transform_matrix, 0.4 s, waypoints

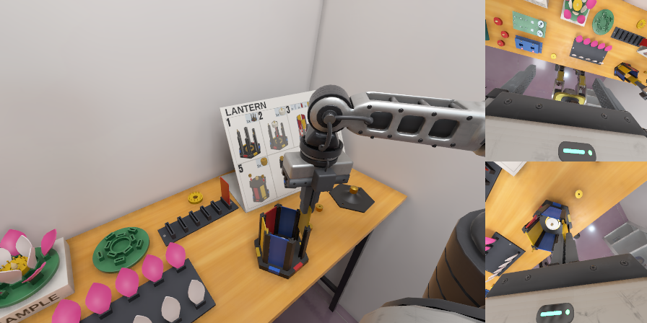R 288 -372 148, 0 0 -100, -53 -85 0, 2. L 400 140 469, 0 0 -100, 0 -100 0, 110. Base. Camera 109 -56 483, 65 -52 -55, -63 -78 0
right matrix: 0.850 -0.527 0.003 0.288 -0.527 -0.850 0.002 -0.372 0.001 -0.003 -1.000 0.148; gripper: 0.002
left matrix: 1.000 0.001 0.001 0.400 0.001 -1.000 -0.001 0.140 0.001 0.001 -1.000 0.469; gripper: 0.110
base: 0.000 0.000 0.000

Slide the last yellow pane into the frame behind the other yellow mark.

right matrix: 0.850 -0.527 0.005 0.288 -0.527 -0.850 0.002 -0.372 0.003 -0.004 -1.000 0.106; gripper: 0.000
